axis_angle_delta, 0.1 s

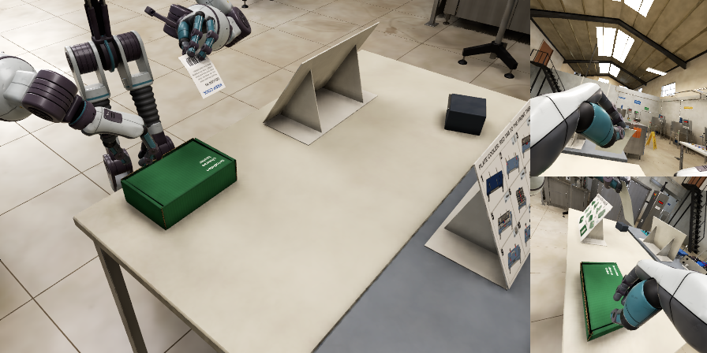R 701 -198 963, -14 9 -99, 41 91 3, 18, tips 21 38 153, 30 77 155, 6 77 155. L 656 13 1158, 76 -55 -35, -62 -44 -65, 0, tips 22 -50 152, 30 -64 154, 6 -73 152. Base. Camera 1606 -443 1618, -63 45 -63, 58 82 0

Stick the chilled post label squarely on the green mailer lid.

right position: 0.0 0.0 0.0; gripper: 1.9; thumb: 0.0 0.0 0.0; index: 0.0 0.0 0.0; middle: 0.0 0.0 0.0
left position: 0.0 0.0 0.0; rotation: -0.41 -0.90 -0.15 0.1; thumb: 0.5 -1.2 -0.4; index: -0.1 1.2 -0.5; middle: 0.0 0.2 -0.1
base: -0.2 -1.7 0.1
